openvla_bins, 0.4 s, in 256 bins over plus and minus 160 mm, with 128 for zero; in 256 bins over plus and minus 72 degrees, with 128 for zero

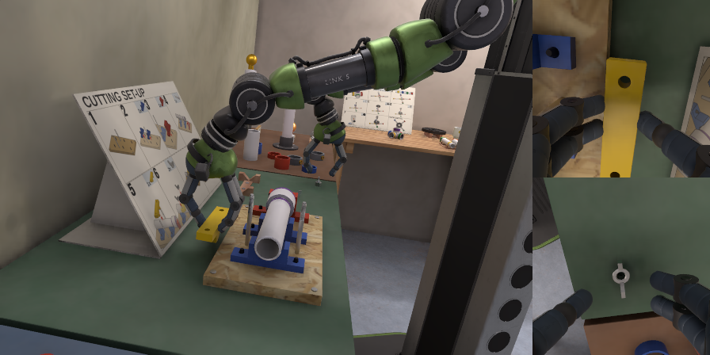R 164 -25 1124, -15 91 39, -98 -20 9, 49, tips 0 -34 146, 12 33 147, -12 33 147. L -99 79 693, -3 96 29, -99 -7 15, 24, tips 0 20 145, 12 -20 147, -12 -20 146. Base. Camera 1135, 11 -95 -31

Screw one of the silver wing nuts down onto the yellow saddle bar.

128 128 128 128 128 128 99 128 128 128 128 128 128 128 128 128 130 122 126 127 135 130 19 128 128 128 128 128 128 128 128 128 128 128 128
